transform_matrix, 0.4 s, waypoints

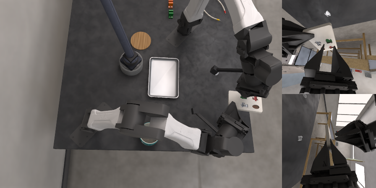R 422 94 117, 0 99 -14, -23 14 96, 8. L 429 153 144, 59 1 -81, -9 100 -5, 28. Camera 317 -287 927, -20 22 -95, 74 67 0
right matrix: -0.974 -0.227 -0.001 0.422 -0.033 0.136 0.990 0.094 -0.225 0.964 -0.139 0.117; gripper: 0.008
left matrix: -0.801 -0.086 0.593 0.429 -0.096 0.995 0.014 0.153 -0.591 -0.046 -0.805 0.144; gripper: 0.028

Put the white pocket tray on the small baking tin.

right matrix: -0.974 -0.227 -0.001 0.422 -0.033 0.135 0.990 0.094 -0.225 0.964 -0.139 0.117; gripper: 0.003
left matrix: -0.619 -0.446 0.646 0.421 -0.471 0.870 0.149 0.163 -0.628 -0.212 -0.749 0.137
